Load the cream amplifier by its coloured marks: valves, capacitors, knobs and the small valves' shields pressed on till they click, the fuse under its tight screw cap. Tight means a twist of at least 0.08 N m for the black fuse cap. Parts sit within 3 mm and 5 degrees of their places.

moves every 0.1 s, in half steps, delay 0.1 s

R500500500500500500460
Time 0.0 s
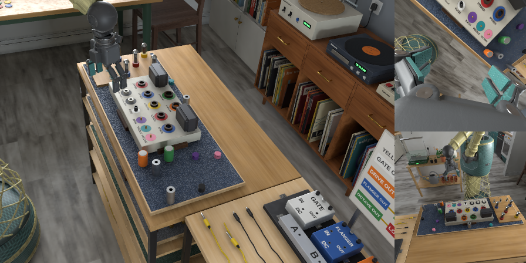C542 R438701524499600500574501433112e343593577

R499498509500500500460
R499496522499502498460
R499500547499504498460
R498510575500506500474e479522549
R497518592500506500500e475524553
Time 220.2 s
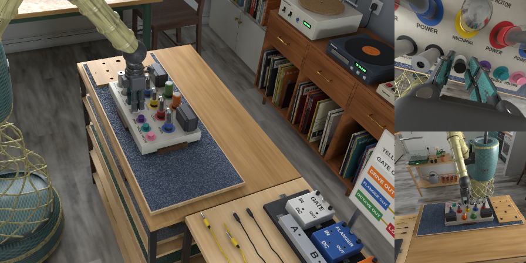C542 R456750560500600500553500415033e398599511

R498500501500400500500
R498500501500400500500e528542415
R498500501500400500500
R500500500500400500500
R500500500500400500500
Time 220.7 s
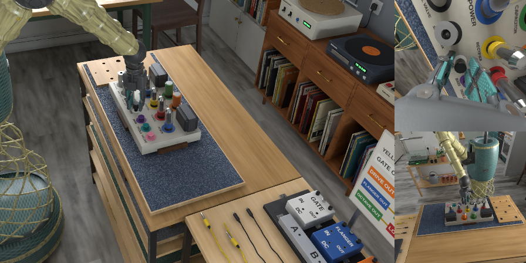C542 R456750560500600500600500496033e406609489

R498500501500398500500e525552435
R500500500499398498500
R500500500499400498500e521552449
R499500503498400501500
R498500501498400501500
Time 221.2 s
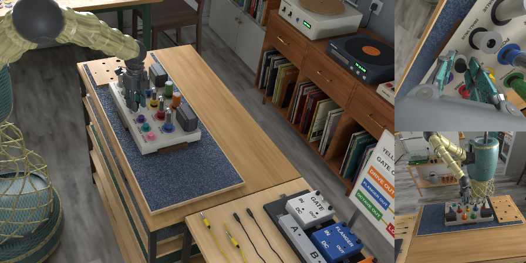C542 R456750560500600500559499581033e412623472

R498500501500410500500e513542464
R498500501500426500500
R500500500500456500500
hold
hold
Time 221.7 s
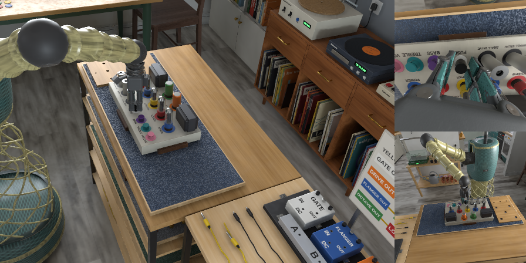C542 R456750559500600500489500599033e415632464

R499500503500500500484
hold
R500500500
hold
hold
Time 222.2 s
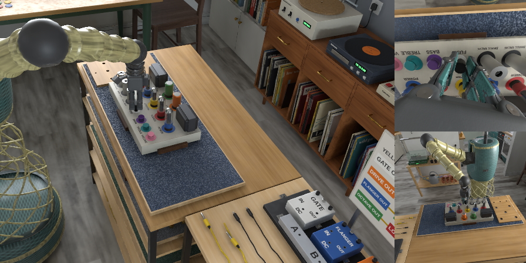C542 R456750560500600500488500599021e415632464

R500500500500500500495
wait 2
R500500500500534500500
R500500500500572500500e492474520
R500498500500592500500
R500498500502602499500
R500498500500606500500e482452546
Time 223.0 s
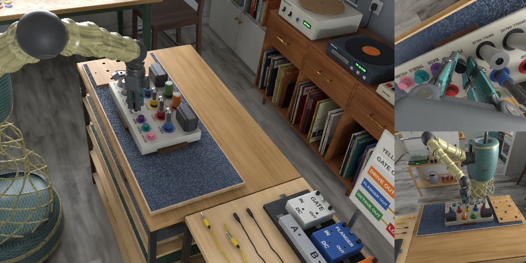C542 R456750560500600500533500594021e413627468

R500498500500606500500
R500498500500606500500
R500498500500608500500
R500498500500608500500e474450568
R500498500500606500500
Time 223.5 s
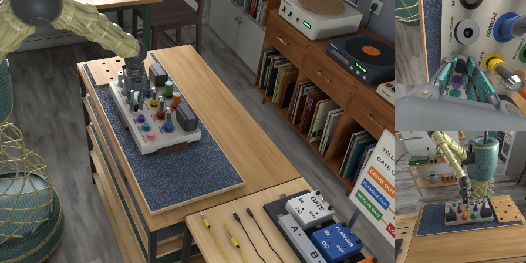C542 R456750560500600500598500520021e408613483

R500498500500606500500
R500498500500606500500
R500498500498606501500e470460586
R500498500498606501500
R500498500498606501500
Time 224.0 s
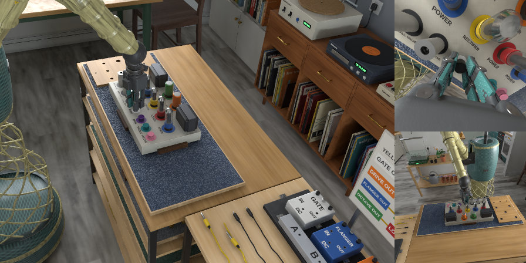C542 R456751560500600501568501427021e400601505

R500498500498606501500
R500496500500606500500e473482583
R500496500500604500500
R500496500500596500500
R500496500500584500500
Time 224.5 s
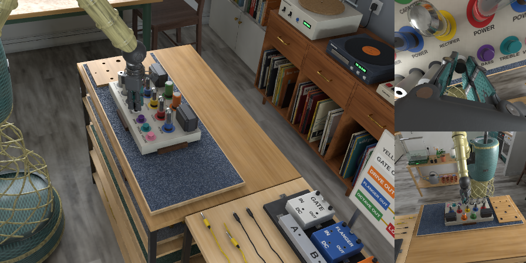C542 R456751560500600500473500404021e392595529

R500496500500568500500
R502496499500558500500
R502496499500554500500
R500496500499552498500e486500534
R500500500500484500500e504500488
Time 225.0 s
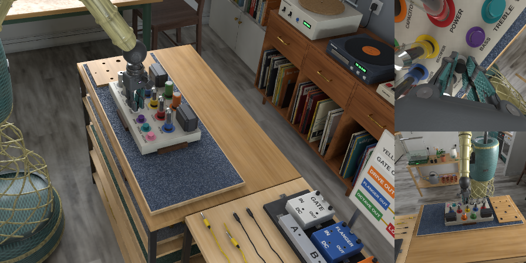C542 R456751560499600500419500441021e388595544

hold
hold
hold
hold
R500500500500516500500
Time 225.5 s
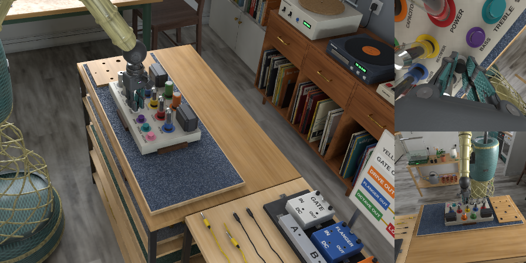C542 R456751560500600500423500436021e388595543

R500500500500530500500
R500500500500522500500
hold
R500500500
hold
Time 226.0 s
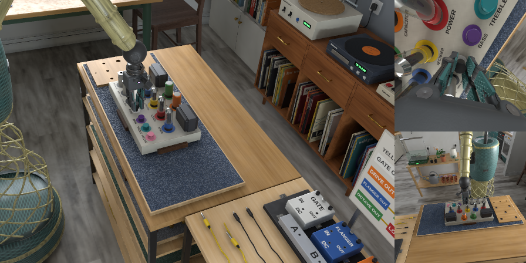C542 R456751560499600500415500447021e387595546

R500500500500502500515
hold
R498500501500500500500
hold
hold
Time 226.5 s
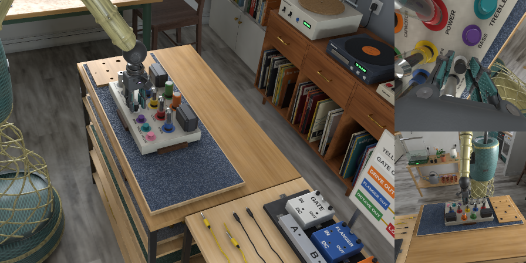C542 R456751560499600500415500448036e387595546

hold
R500488500
R500474500
R498450501
R496432499500500500534
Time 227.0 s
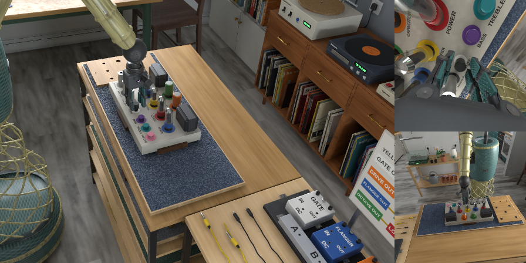C542 R456748560500600500415500448036e385594546

R486420496
R477418493e430464479
R465426491e429466477
R460440488e432470480
R467460490
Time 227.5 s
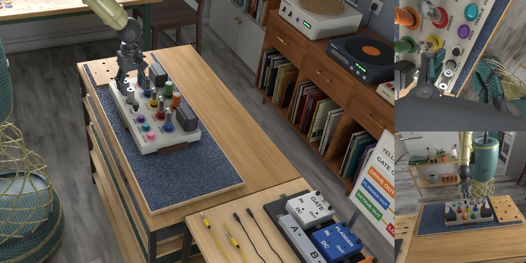C542 R451728558500600501415500448070e368585541

R477478495
R489492497
hold
hold
hold
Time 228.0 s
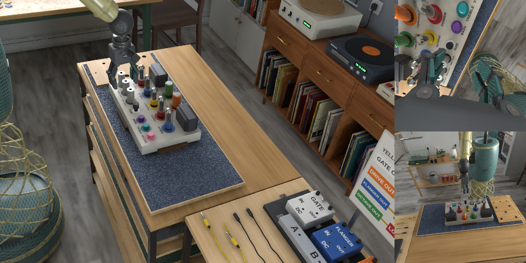C542 R446722557500600500415500448070e360581539

hold
hold
hold
hold
hold
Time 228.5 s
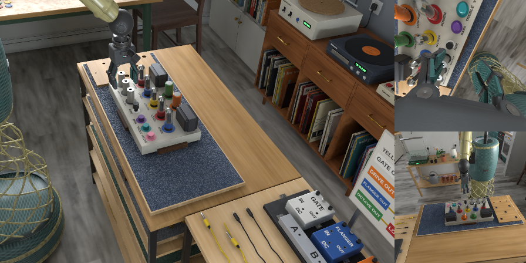C542 R446722556499600500415500448070e360581539

hold
hold
hold
hold
hold
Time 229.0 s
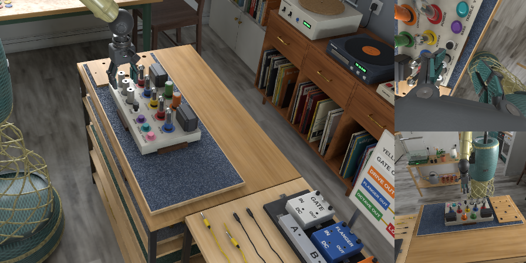C542 R446722557499600500415500448070e360581539

done
